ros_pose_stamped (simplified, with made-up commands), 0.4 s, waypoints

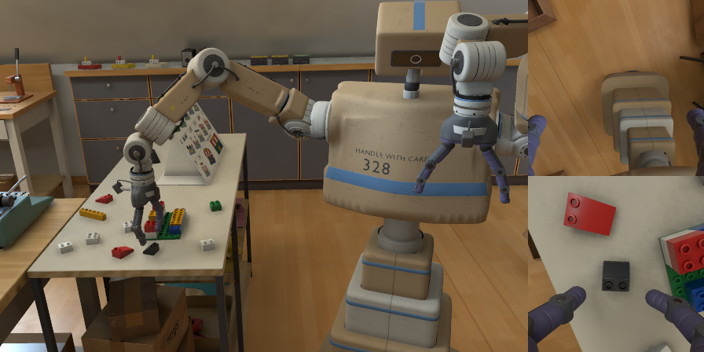R 348 -603 57, -1 0 -100, -100 -4 1, 55, tips 0 -36 145, 0 35 146. L 389 129 292, 0 0 -100, 0 -100 0, 126, tips 0 75 146, 0 -74 147. Base. Camera 1283 96 666, -86 -34 -38, -36 93 -3
right_pose: {position: {x: 0.3483, y: -0.6027, z: 0.0569}, orientation: {x: 0.722, y: -0.692, z: -0.004, w: 0.002}}
right_gripper: {position: 0.0549}
right_thumb: {thumb_x: 0.0000, thumb_y: -0.0360, thumb_z: 0.1455}
right_index: {index_x: 0.0000, index_y: 0.0355, index_z: 0.1460}
left_pose: {position: {x: 0.3888, y: 0.1286, z: 0.2922}, orientation: {x: -1.000, y: 0.000, z: 0.001, w: 0.001}}
left_gripper: {position: 0.1261}
left_thumb: {thumb_x: 0.0000, thumb_y: 0.0746, thumb_z: 0.1460}
left_index: {index_x: 0.0000, index_y: -0.0740, index_z: 0.1466}
base: {forward: 0.0000, left: 0.0000, turn_left: 0.000}

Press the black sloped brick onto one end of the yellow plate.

right_pose: {position: {x: 0.3483, y: -0.6030, z: 0.0495}, orientation: {x: 0.723, y: -0.691, z: 0.000, w: 0.000}}
right_gripper: {position: 0.0555}
right_thumb: {thumb_x: 0.0000, thumb_y: -0.0367, thumb_z: 0.1454}
right_index: {index_x: 0.0000, index_y: 0.0358, index_z: 0.1461}
base: {forward: 0.0002, left: 0.0001, turn_left: 0.000}
